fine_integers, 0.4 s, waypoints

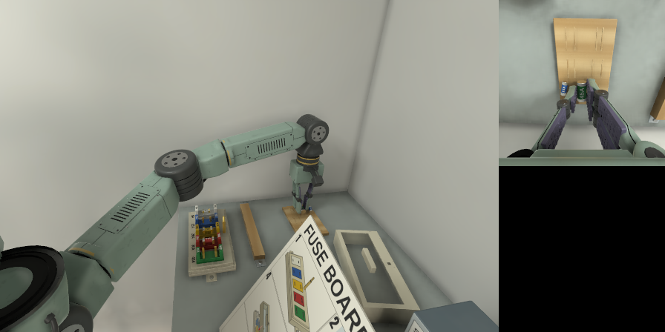R 873 117 37, 0 0 -100, -92 39 0, 16. Base. Camera 336 -334 524, 53 71 -46, 81 -59 2
87274,11717,3747,17360,-26164,-19,1560,0,0,0

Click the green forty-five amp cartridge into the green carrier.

85588,11684,9956,18138,-25627,-13,1,8,1,0
